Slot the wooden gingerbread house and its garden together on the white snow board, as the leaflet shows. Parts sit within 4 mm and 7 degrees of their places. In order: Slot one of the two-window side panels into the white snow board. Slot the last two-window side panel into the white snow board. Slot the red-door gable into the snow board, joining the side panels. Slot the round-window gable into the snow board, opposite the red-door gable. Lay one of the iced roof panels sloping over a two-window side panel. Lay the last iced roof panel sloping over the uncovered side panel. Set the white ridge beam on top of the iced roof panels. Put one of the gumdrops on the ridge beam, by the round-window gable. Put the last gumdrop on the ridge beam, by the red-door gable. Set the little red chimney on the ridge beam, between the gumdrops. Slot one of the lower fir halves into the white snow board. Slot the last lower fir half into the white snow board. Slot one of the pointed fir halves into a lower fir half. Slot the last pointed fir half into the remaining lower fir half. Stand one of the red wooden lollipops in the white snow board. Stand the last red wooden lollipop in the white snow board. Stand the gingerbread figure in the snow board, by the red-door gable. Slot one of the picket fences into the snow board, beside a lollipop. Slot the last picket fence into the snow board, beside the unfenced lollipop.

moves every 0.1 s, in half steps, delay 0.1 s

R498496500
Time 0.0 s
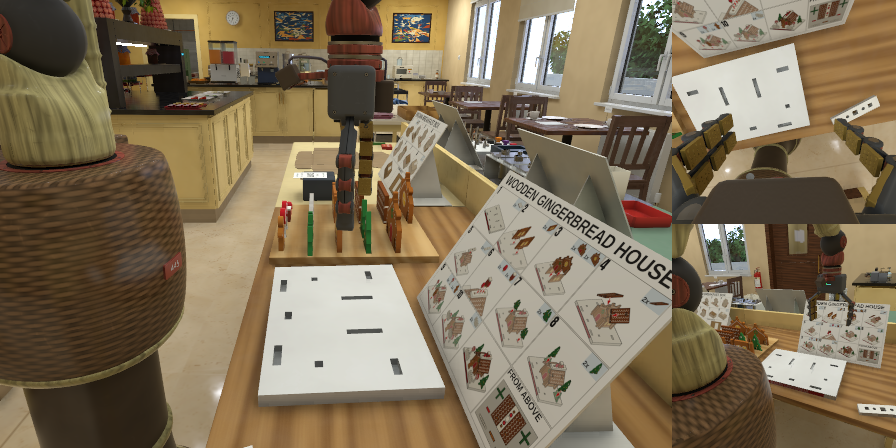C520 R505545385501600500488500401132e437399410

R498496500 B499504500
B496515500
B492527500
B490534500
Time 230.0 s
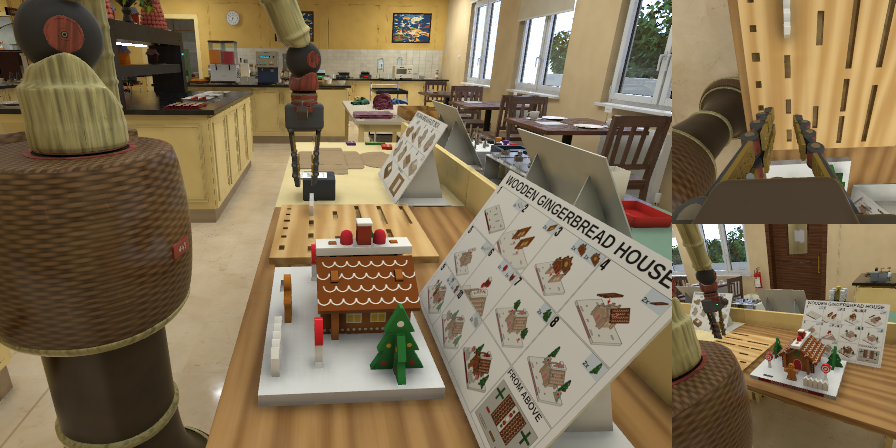C520 R481568520501600499600499506027e433411485

R500506609
R500504611
R500506609
R498522601
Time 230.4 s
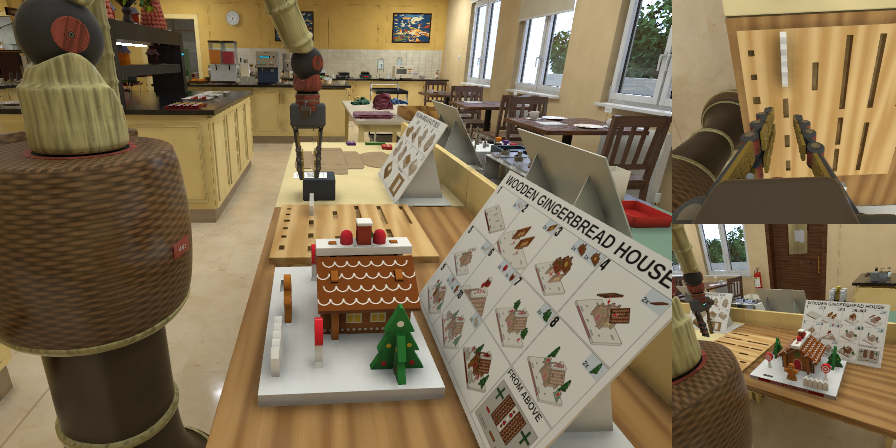C520 R481570547501600499600499505027e434420501

R499540586
R498556554
R497560525
R497540505
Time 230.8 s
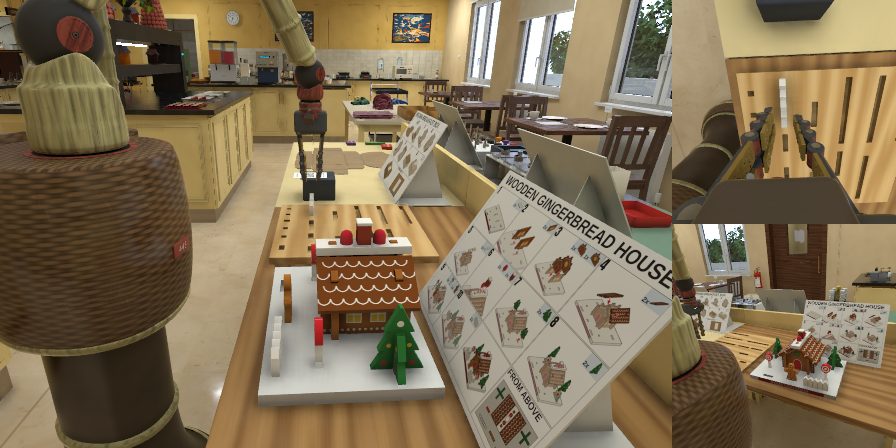C520 R482580563501600499600499505027e437431512

hold
hold
hold
hold
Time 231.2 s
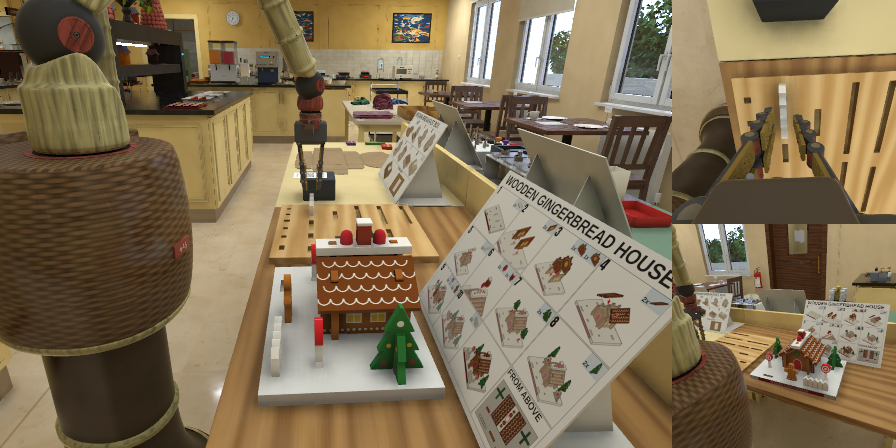C520 R481584563501600500600499505027e437432512

hold
hold
hold
R497496497
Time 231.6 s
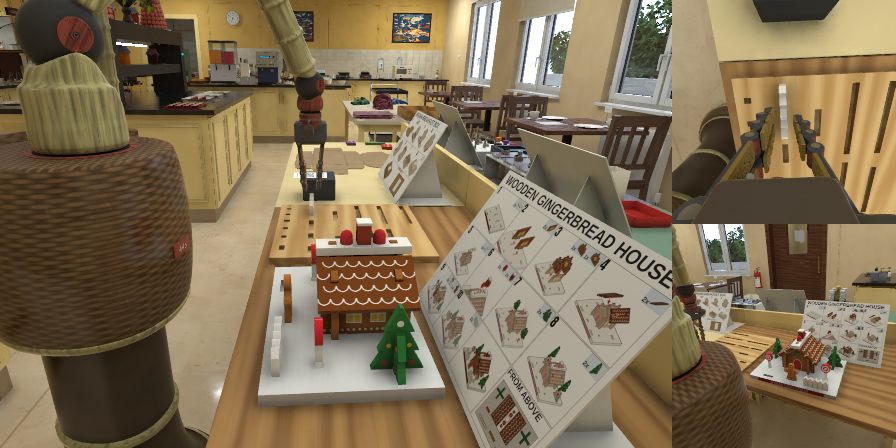C520 R481584563501600501600499505027e437432512

hold
hold
hold
R500514498
R500532498
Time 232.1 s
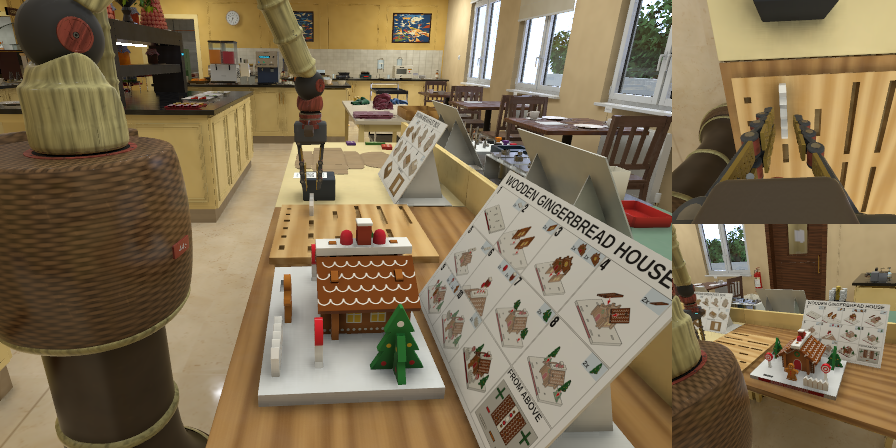C520 R482584563501600501600499505027e438433512

R497544497
R497542497
R497540497500500500500
R497534497
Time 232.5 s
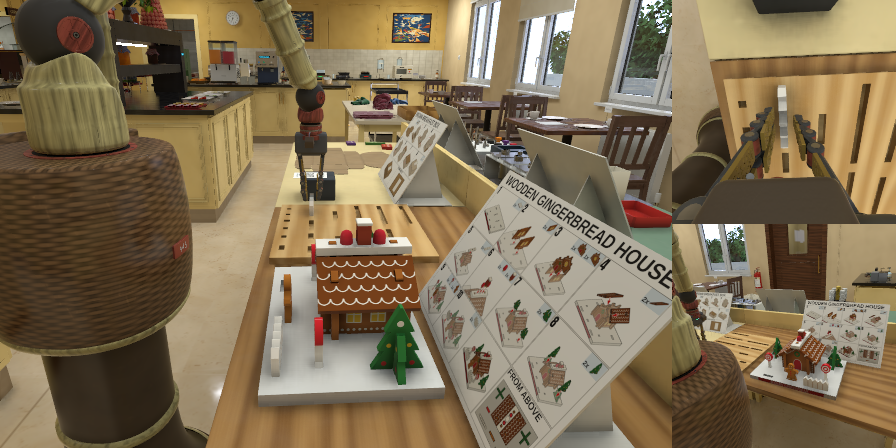C520 R482594563501600500600499505027e441441515

R497520497
hold
hold
R498496498500500500473
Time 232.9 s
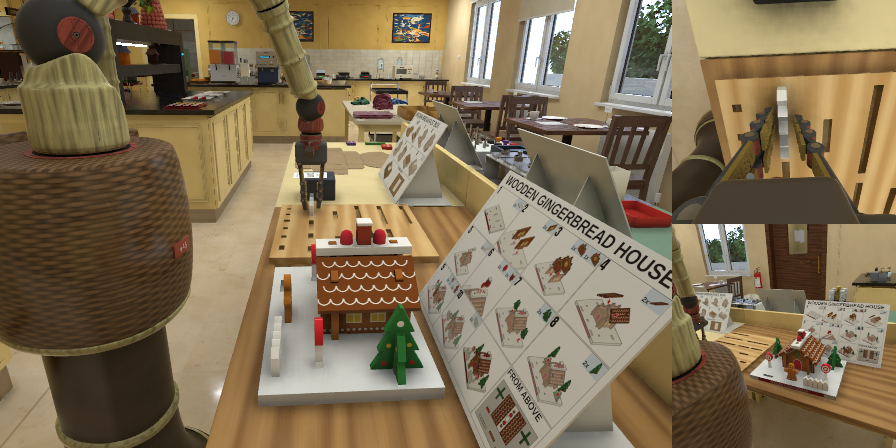C520 R482598563501600500600499505027e441443516

hold
hold
hold
hold
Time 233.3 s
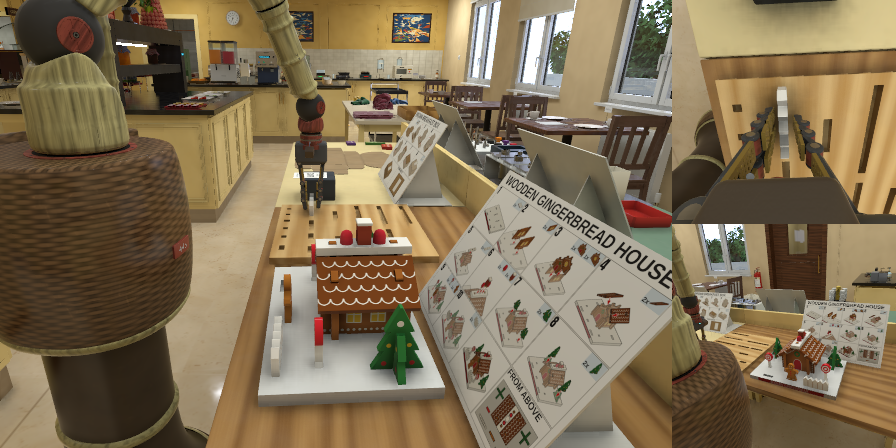C520 R482598563501600500600499505019e441443516

hold
hold
hold
hold
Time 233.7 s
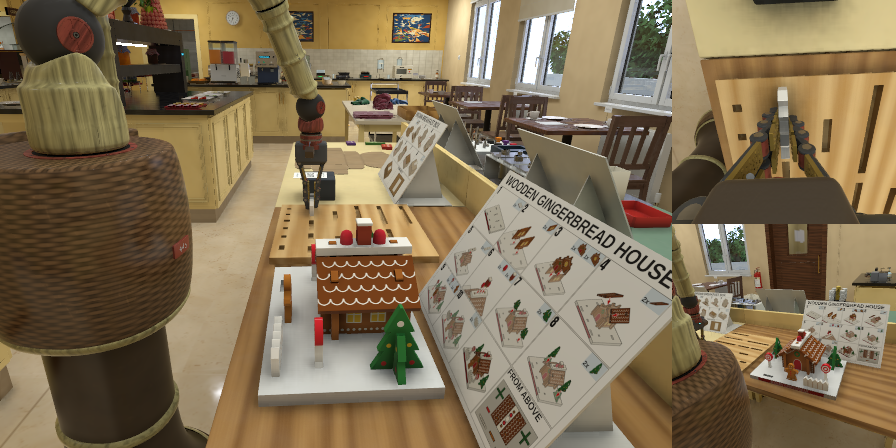C520 R482598563501600500600499505011e441443516

hold
hold
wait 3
R497494497
hold
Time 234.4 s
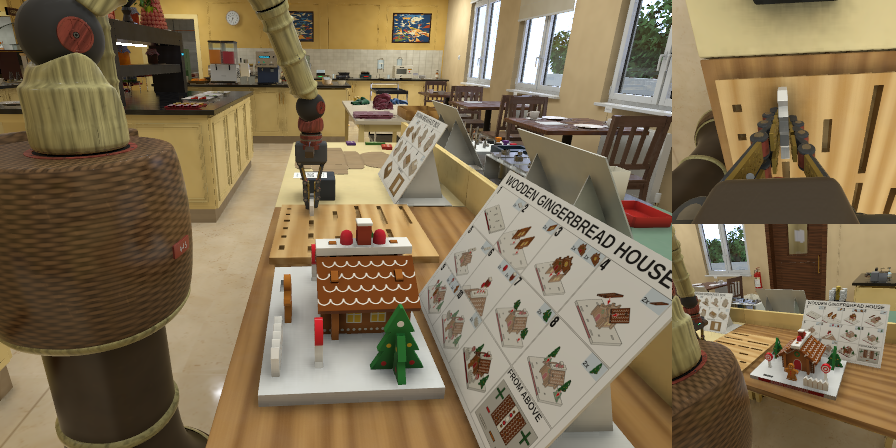C520 R481598563501600500600499505011e441443516

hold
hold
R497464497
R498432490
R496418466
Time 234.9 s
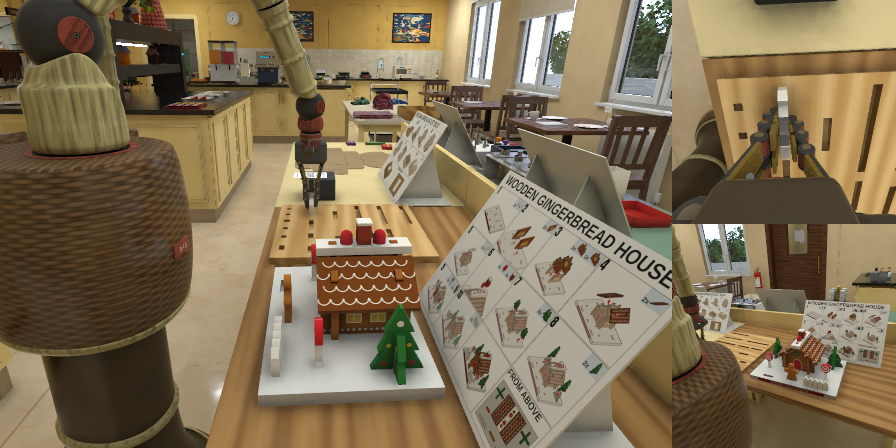C520 R482594563501600500600499505011e439437514

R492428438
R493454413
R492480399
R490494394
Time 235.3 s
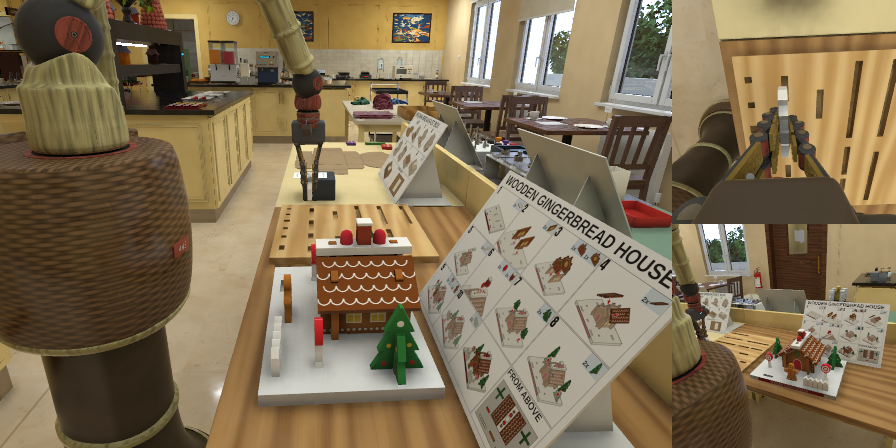C520 R481581551501600501600498505012e437427505

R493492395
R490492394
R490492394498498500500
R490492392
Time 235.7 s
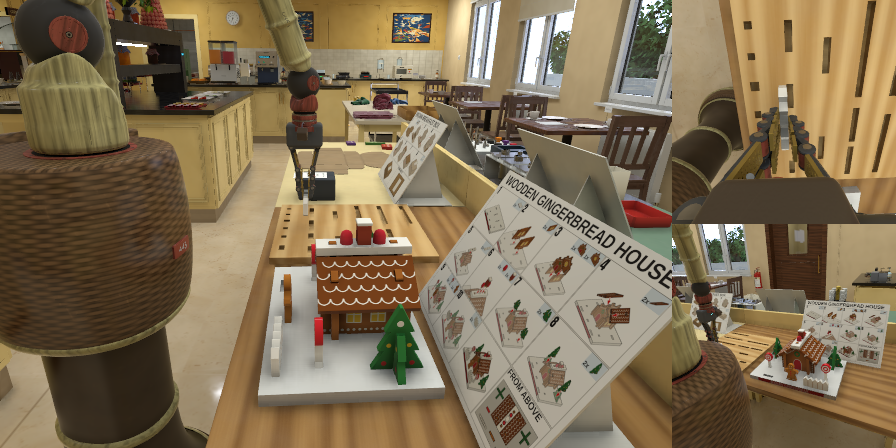C520 R479581525501600501600499505011e438419490

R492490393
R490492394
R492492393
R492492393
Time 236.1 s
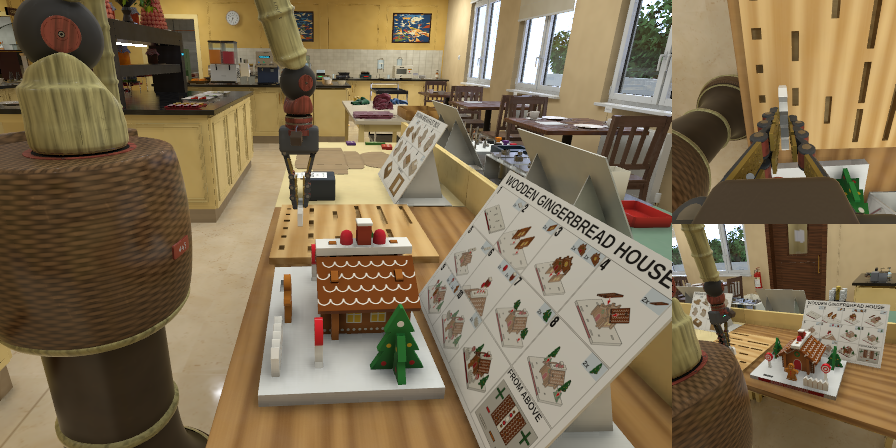C520 R478579501501600501600499506011e439414477

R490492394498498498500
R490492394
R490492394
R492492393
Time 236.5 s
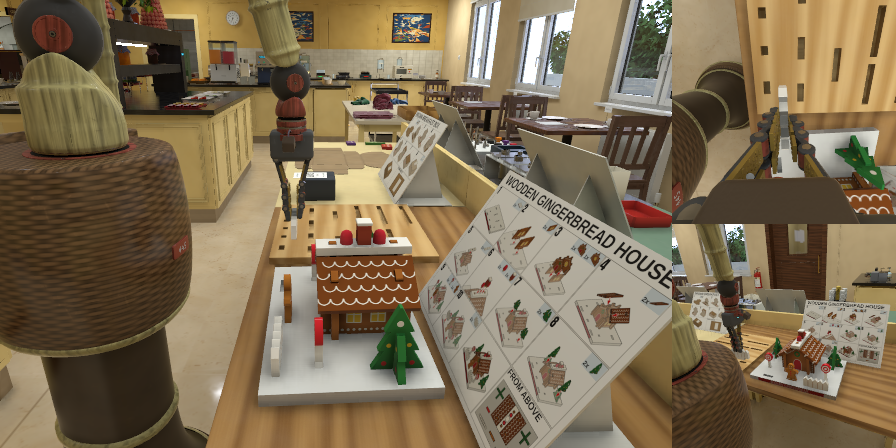C520 R476578478501600501600499507011e439411463

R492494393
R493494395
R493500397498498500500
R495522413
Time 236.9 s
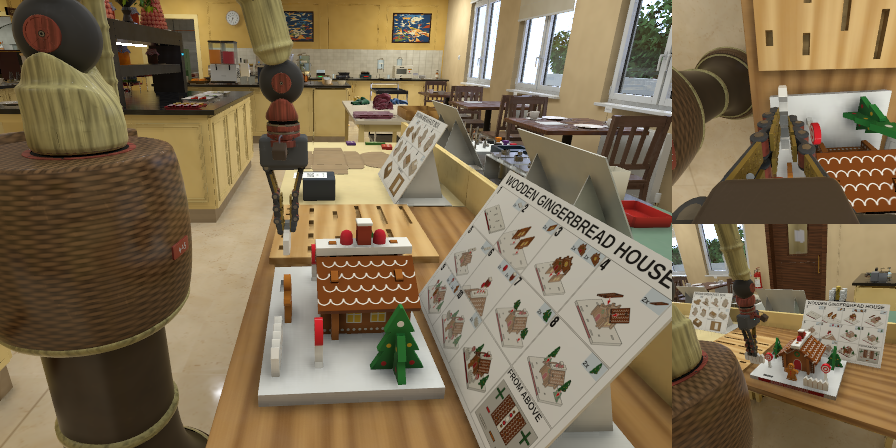C520 R475578455501600501600499507011e439410449

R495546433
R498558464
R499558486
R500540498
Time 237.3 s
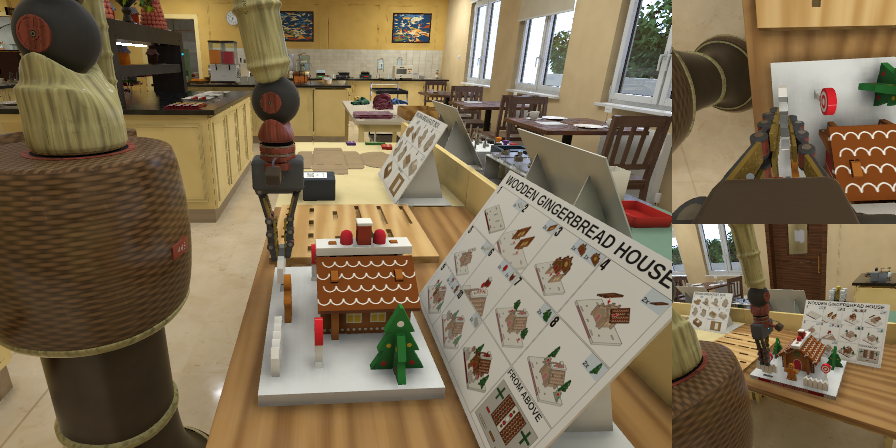C520 R474588443501600500600499508011e448419444

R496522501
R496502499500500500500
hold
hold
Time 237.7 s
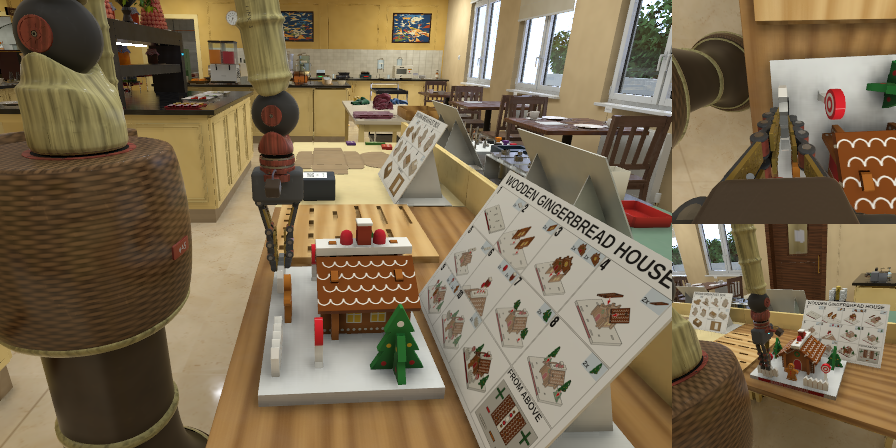C520 R474590443501600500600499508011e448419444

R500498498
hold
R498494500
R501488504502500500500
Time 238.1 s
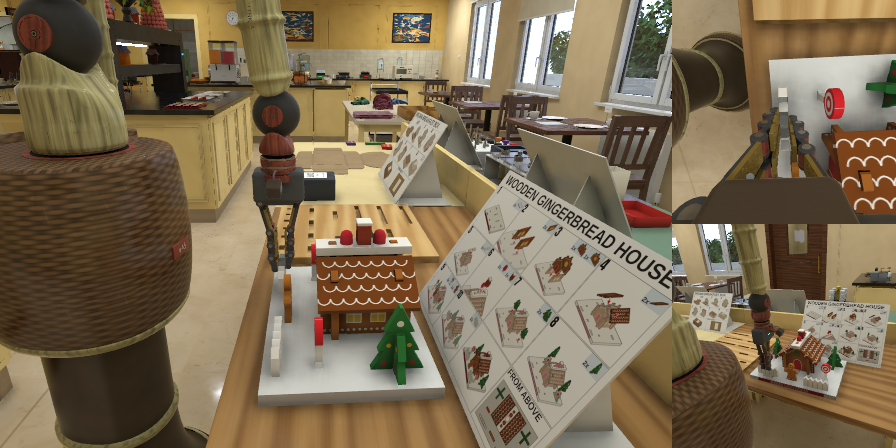C520 R474590443501600500600499508011e448419444

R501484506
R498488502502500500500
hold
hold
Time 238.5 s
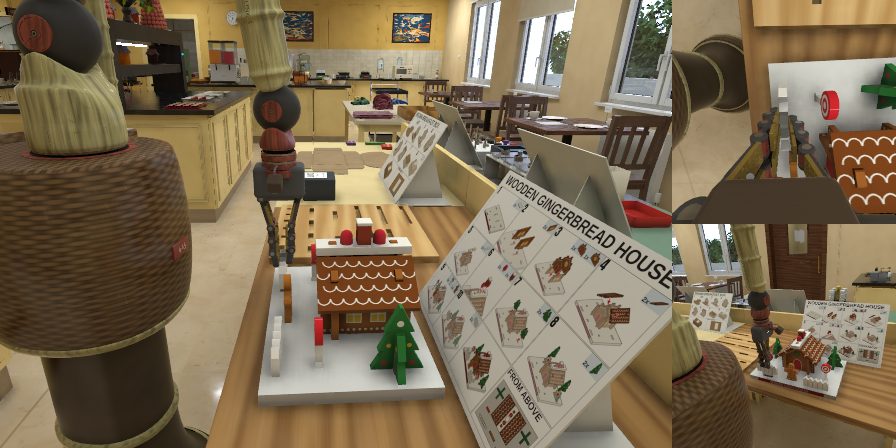C520 R474588444501600501600499507011e446418444

R500498498
R498500498
R498504498
R498506498500500498500
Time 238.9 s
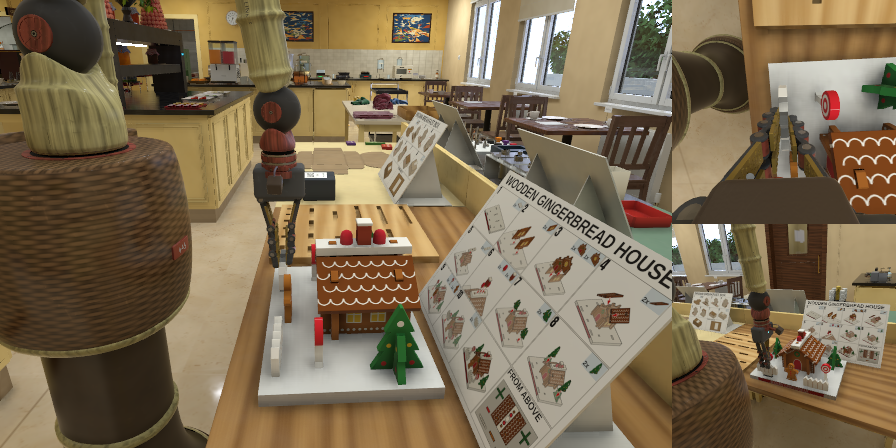C520 R474589444501600501600499508011e447419444

R498508498
R498510498
R498516498
R498516498
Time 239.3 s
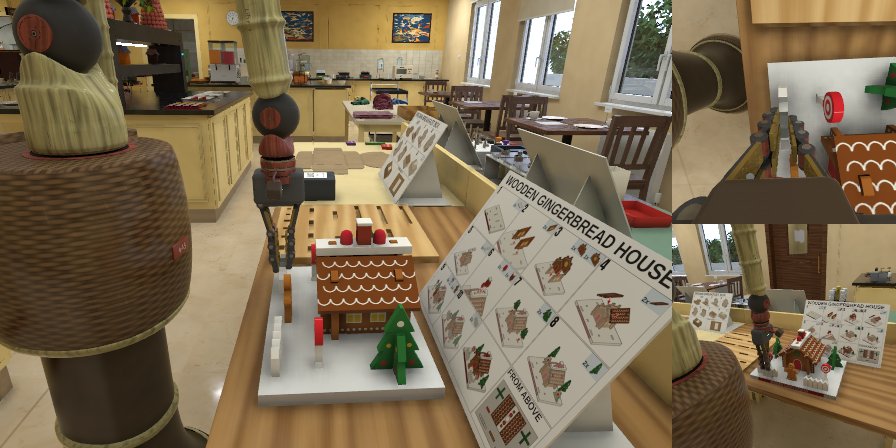C520 R474592444501600501600498507011e449421444

hold
R498500498
hold
hold
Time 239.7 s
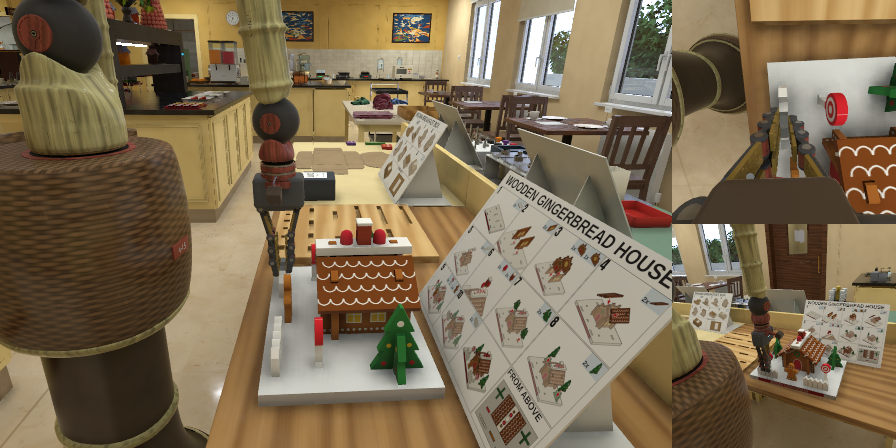C520 R474593444502600501600498508011e449422444

R498500498500500500516
hold
hold
hold
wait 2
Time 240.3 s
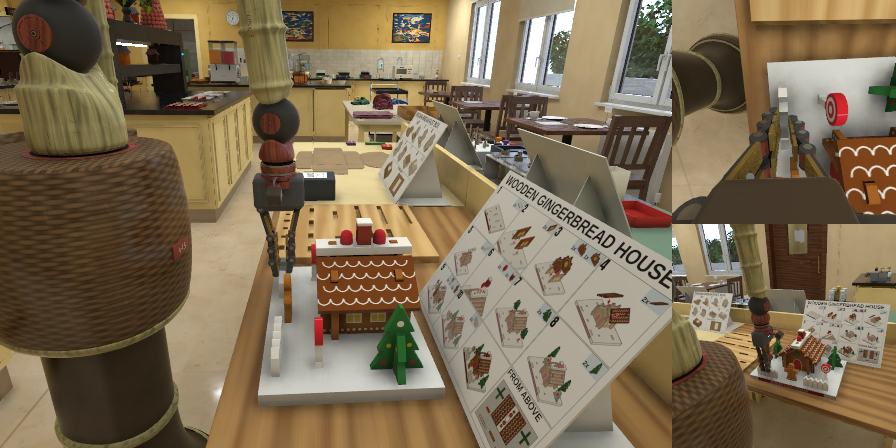C520 R474593444501600501600499508018e450422444

hold
hold
hold
hold
R500468498
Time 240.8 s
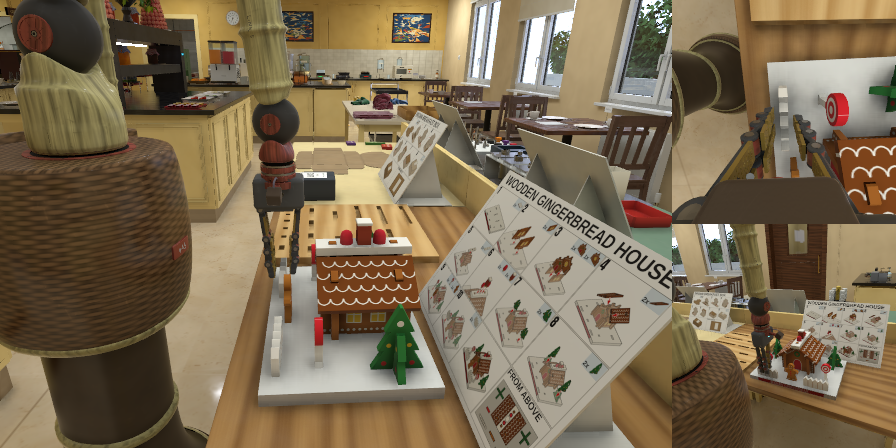C520 R474593444502600501600498508027e450422444

R500436498
R497412497
R494402493
R492400481
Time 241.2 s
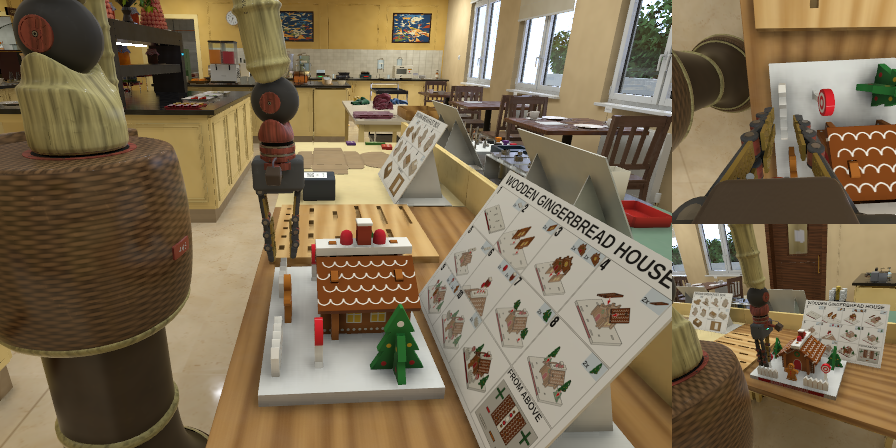C520 R474579444502600501600498508027e437409444

R487402470500500502540
R485406460500500502540
R484412454500500502540
R482424455500500502540
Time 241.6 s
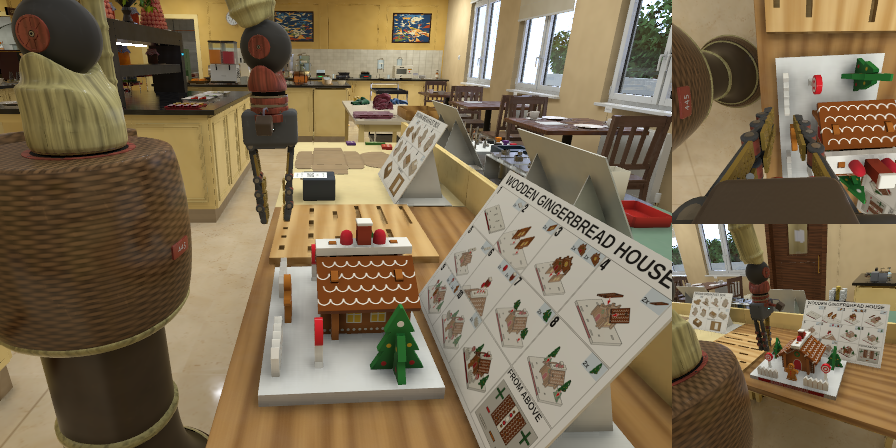C520 R472559437502600501600498508027e419396442

R485436462500500502540
R491462479498500500540
R496486493498500500540
R498498498500500502540
